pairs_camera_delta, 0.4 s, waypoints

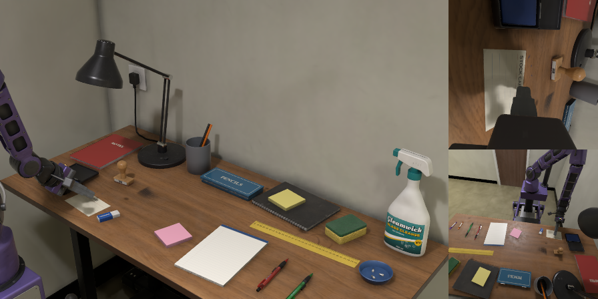R -395 130 1722, 51 40 76, 49 -86 12, 0. Camera 912, -2 -89 -45

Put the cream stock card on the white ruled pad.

position x=-9 y=+17 z=+3 rotation rx=-0.1 ry=-0.3 rz=-0.2
